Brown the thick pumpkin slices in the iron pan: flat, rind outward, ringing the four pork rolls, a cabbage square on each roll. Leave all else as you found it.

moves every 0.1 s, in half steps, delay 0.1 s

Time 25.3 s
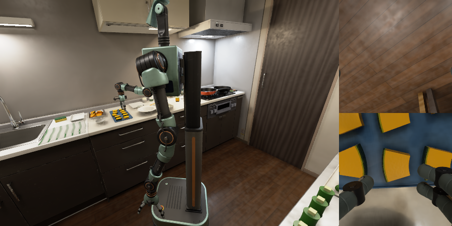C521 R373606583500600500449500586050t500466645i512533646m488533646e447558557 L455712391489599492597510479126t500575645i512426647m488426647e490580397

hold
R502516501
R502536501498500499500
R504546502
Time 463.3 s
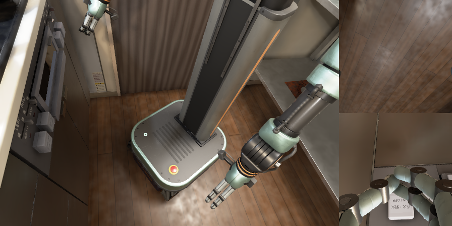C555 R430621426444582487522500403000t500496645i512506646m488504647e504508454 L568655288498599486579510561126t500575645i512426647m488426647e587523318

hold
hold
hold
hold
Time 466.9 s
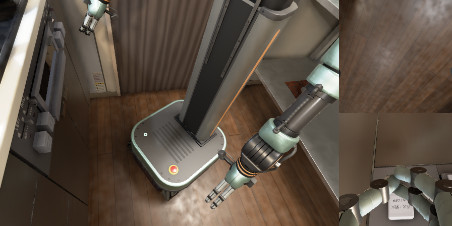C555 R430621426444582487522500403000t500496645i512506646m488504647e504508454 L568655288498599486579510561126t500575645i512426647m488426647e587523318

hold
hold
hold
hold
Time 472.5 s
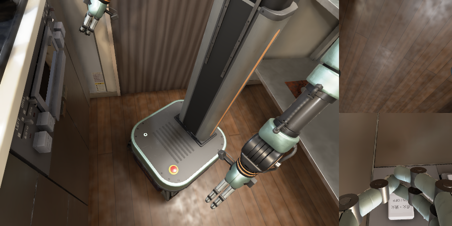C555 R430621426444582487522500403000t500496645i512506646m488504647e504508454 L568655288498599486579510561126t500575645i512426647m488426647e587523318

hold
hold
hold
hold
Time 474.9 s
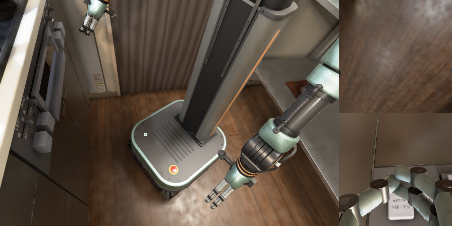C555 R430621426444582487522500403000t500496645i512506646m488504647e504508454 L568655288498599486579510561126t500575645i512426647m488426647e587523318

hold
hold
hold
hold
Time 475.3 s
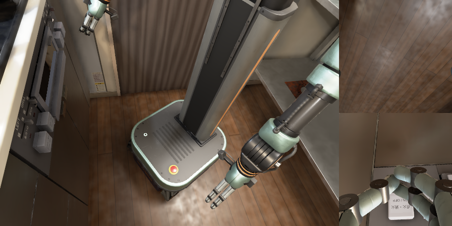C555 R430621426444582487522500403000t500496645i512506646m488504647e504508454 L568655288498599486579510561126t500575645i512426647m488426647e587523318

hold
hold
hold
hold
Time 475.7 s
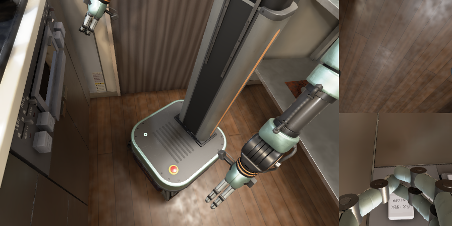C555 R430621426444582487522500403000t500496645i512506646m488504647e504508454 L568655288498599486579510561126t500575645i512426647m488426647e587523318

hold
hold
hold
hold
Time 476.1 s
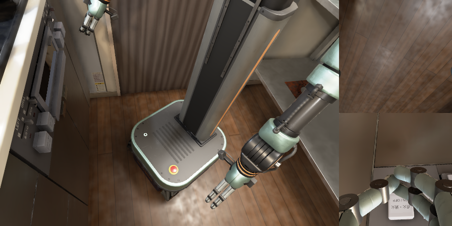C555 R430621426444582487522500403000t500496645i512506646m488504647e504508454 L568655288498599486579510561126t500575645i512426647m488426647e587523318

hold
hold
hold
hold
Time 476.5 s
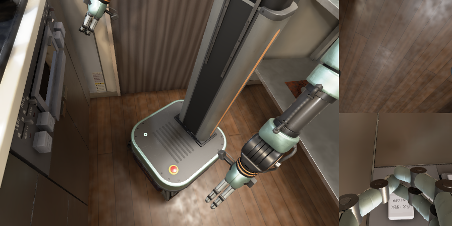C555 R430621426444582487522500403000t500496645i512506646m488504647e504508454 L568655288498599486579510561126t500575645i512426647m488426647e587523318

hold
hold
hold
hold
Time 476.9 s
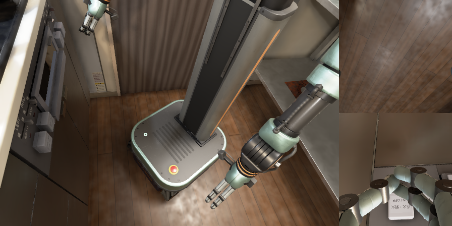C555 R430621426444582487522500403000t500496645i512506646m488504647e504508454 L568655288498599486579510561126t500575645i512426647m488426647e587523318

hold
hold
hold
hold
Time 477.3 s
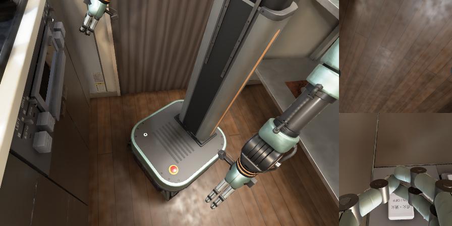C555 R430621426444582487522500403000t500496645i512506646m488504647e504508454 L568655288498599486579510561126t500575645i512426647m488426647e587523318

hold
hold
hold
hold
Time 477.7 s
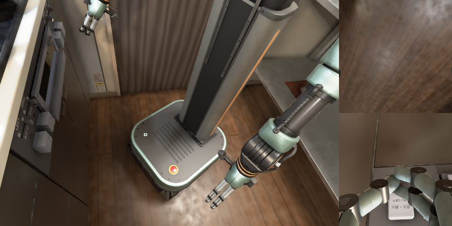C555 R430621426444582487522500403000t500496645i512506646m488504647e504508454 L568655288498599486579510561126t500575645i512426647m488426647e587523318

hold
hold
hold
hold
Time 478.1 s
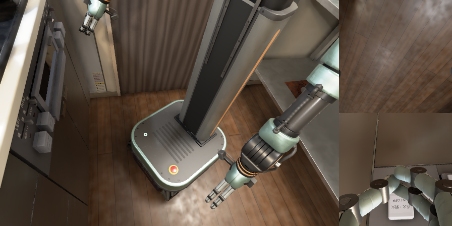C555 R430621426444582487522500403000t500496645i512506646m488504647e504508454 L568655288498599486579510561126t500575645i512426647m488426647e587523318

hold
hold
hold
hold
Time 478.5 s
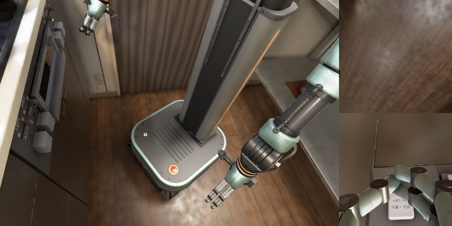C555 R430621426444582487522500403000t500496645i512506646m488504647e504508454 L568655288498599486579510561126t500575645i512426647m488426647e587523318

hold
hold
hold
hold
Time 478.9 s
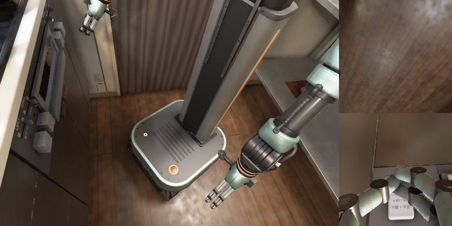C555 R430621426444582487522500403000t500496645i512506646m488504647e504508454 L568655288498599486579510561126t500575645i512426647m488426647e587523318

hold
hold
hold
hold
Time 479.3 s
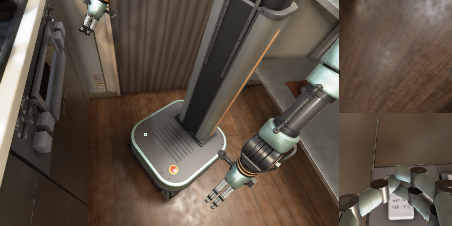C555 R430621426444582487522500403000t500496645i512506646m488504647e504508454 L568655288498599486579510561126t500575645i512426647m488426647e587523318

hold
hold
hold
hold
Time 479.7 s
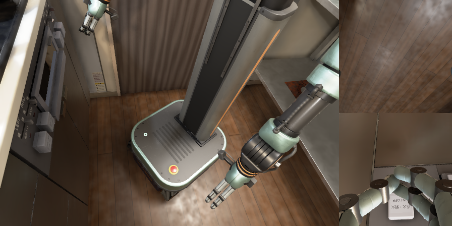C555 R430621426444582487522500403000t500496645i512506646m488504647e504508454 L568655288498599486579510561126t500575645i512426647m488426647e587523318

hold
hold
hold
hold
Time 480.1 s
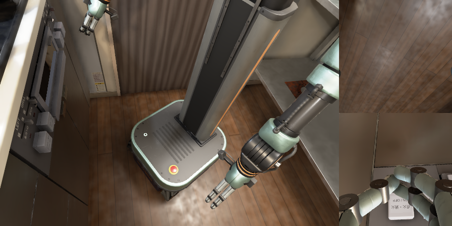C555 R430621426444582487522500403000t500496645i512506646m488504647e504508454 L568655288498599486579510561126t500575645i512426647m488426647e587523318

hold
hold
hold
hold
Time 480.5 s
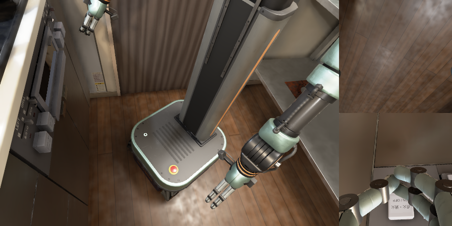C555 R430621426444582487522500403000t500496645i512506646m488504647e504508454 L568655288498599486579510561126t500575645i512426647m488426647e587523318

hold
hold
hold
hold
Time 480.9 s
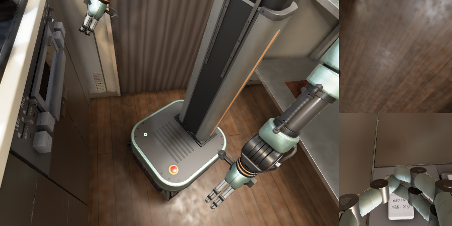C555 R430621426444582487522500403000t500496645i512506646m488504647e504508454 L568655288498599486579510561126t500575645i512426647m488426647e587523318

hold
hold
hold
hold
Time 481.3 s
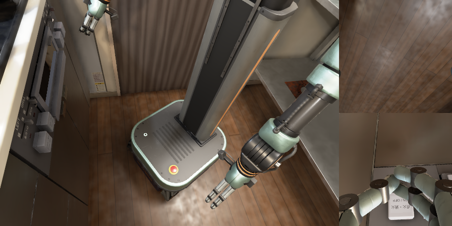C555 R430621426444582487522500403000t500496645i512506646m488504647e504508454 L568655288498599486579510561126t500575645i512426647m488426647e587523318

hold
hold
hold
hold
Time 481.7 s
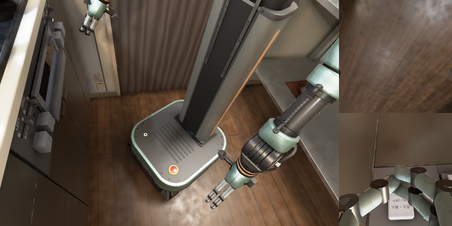C555 R430621426444582487522500403000t500496645i512506646m488504647e504508454 L568655288498599486579510561126t500575645i512426647m488426647e587523318

hold
hold
hold
hold
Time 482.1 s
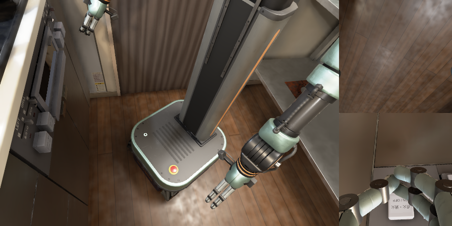C555 R430621426444582487522500403000t500496645i512506646m488504647e504508454 L568655288498599486579510561126t500575645i512426647m488426647e587523318

hold
hold
hold
hold
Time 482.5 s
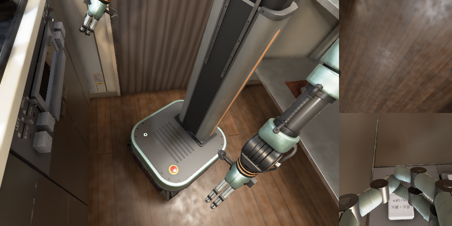C555 R430621426444582487522500403000t500496645i512506646m488504647e504508454 L568655288498599486579510561126t500575645i512426647m488426647e587523318

hold
hold
hold
hold
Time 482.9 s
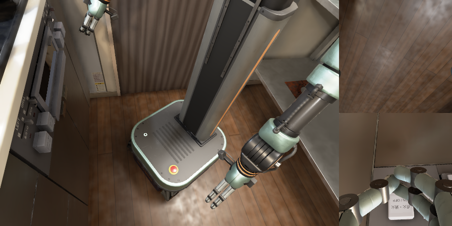C555 R430621426444582487522500403000t500496645i512506646m488504647e504508454 L568655288498599486579510561126t500575645i512426647m488426647e587523318

hold
hold
hold
hold
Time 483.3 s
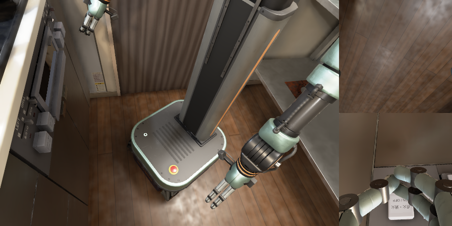C555 R430621426444582487522500403000t500496645i512506646m488504647e504508454 L568655288498599486579510561126t500575645i512426647m488426647e587523318

hold
hold
hold
hold
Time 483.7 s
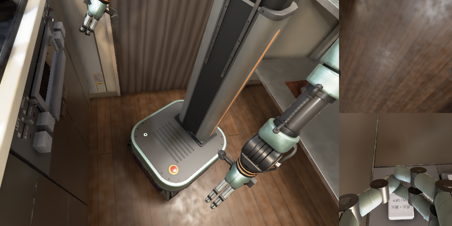C555 R430621426444582487522500403000t500496645i512506646m488504647e504508454 L568655288498599486579510561126t500575645i512426647m488426647e587523318

hold
hold
hold
hold
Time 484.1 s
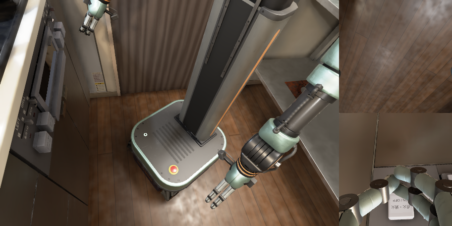C555 R430621426444582487522500403000t500496645i512506646m488504647e504508454 L568655288498599486579510561126t500575645i512426647m488426647e587523318

hold
hold
hold
hold
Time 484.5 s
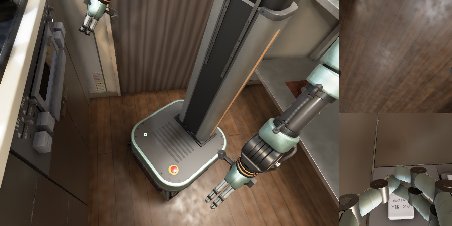C555 R430621426444582487522500403000t500496645i512506646m488504647e504508454 L568655288498599486579510561126t500575645i512426647m488426647e587523318

hold
hold
hold
hold
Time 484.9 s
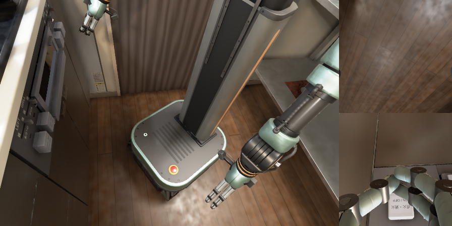C555 R430621426444582487522500403000t500496645i512506646m488504647e504508454 L568655288498599486579510561126t500575645i512426647m488426647e587523318

hold
hold
hold
hold
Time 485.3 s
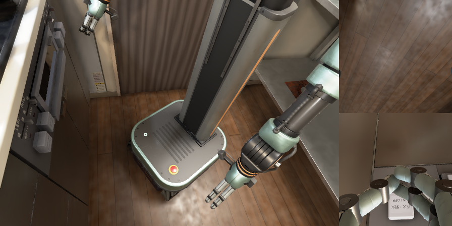C555 R430621426444582487522500403000t500496645i512506646m488504647e504508454 L568655288498599486579510561126t500575645i512426647m488426647e587523318

hold
hold
hold
hold
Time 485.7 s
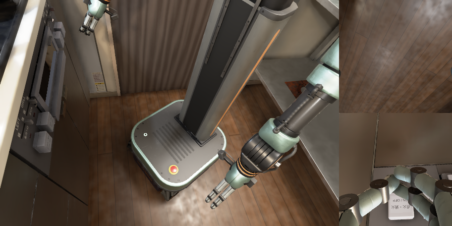C555 R430621426444582487522500403000t500496645i512506646m488504647e504508454 L568655288498599486579510561126t500575645i512426647m488426647e587523318

hold
hold
hold
hold
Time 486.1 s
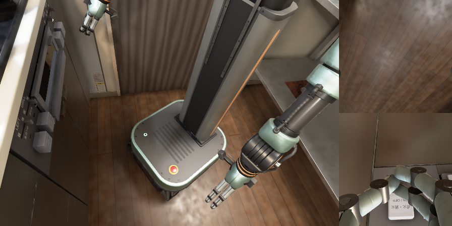C555 R430621426444582487522500403000t500496645i512506646m488504647e504508454 L568655288498599486579510561126t500575645i512426647m488426647e587523318

hold
hold
hold
hold
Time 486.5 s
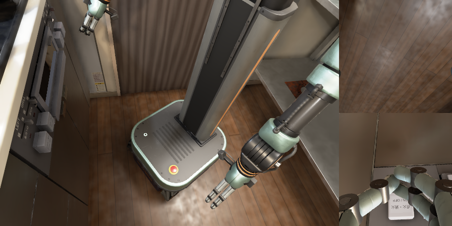C555 R430621426444582487522500403000t500496645i512506646m488504647e504508454 L568655288498599486579510561126t500575645i512426647m488426647e587523318

hold
hold
hold
hold
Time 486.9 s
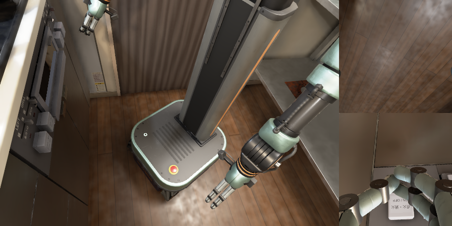C555 R430621426444582487522500403000t500496645i512506646m488504647e504508454 L568655288498599486579510561126t500575645i512426647m488426647e587523318

hold
hold
hold
hold
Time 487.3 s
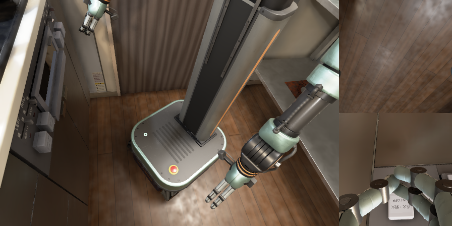C555 R430621426444582487522500403000t500496645i512506646m488504647e504508454 L568655288498599486579510561126t500575645i512426647m488426647e587523318

hold
hold
hold
hold
